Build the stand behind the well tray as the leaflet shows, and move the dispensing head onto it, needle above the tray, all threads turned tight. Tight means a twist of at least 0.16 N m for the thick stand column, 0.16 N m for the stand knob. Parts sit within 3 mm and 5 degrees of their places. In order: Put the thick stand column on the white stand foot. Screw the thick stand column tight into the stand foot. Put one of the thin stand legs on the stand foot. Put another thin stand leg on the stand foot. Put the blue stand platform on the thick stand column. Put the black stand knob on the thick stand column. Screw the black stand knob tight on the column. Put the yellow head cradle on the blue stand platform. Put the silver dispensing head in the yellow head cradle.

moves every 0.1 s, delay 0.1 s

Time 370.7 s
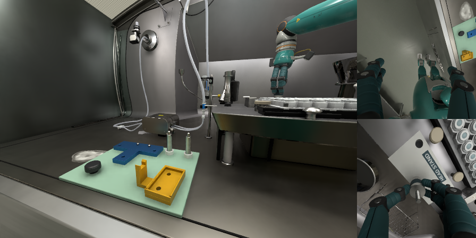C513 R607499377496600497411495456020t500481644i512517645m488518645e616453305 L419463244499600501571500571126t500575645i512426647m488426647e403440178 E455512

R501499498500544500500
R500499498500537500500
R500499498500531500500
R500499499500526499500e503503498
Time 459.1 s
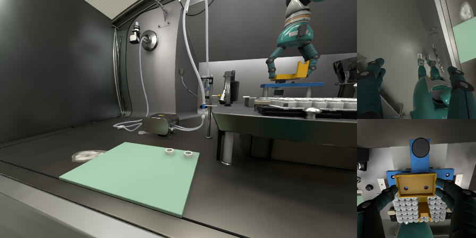C513 R598485360500600500596500470073t500454645i512544646m488544646e621441290 L419463244499600501571500571126t500575645i512426647m488426647e403440179 E455512

Re493486495
Re492485496
Re492485495
Re491485495
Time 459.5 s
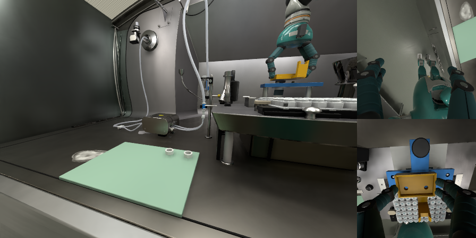C513 R598486360500600500596500470073t500454645i512544646m488544646e618435288 L419463244499600501571500571126t500575645i512426647m488426647e404440178 E455512

R500500500e489485496
Re489486496
hold
hold
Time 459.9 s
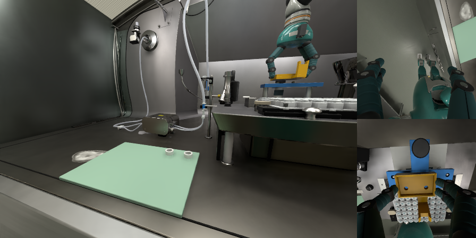C513 R598485360500600499596500470073t500454645i512544646m488544646e614430287 L419463244499600501571500571126t500575645i512426647m488426647e403440179 E455512

hold
hold
hold
R498503500502501499500
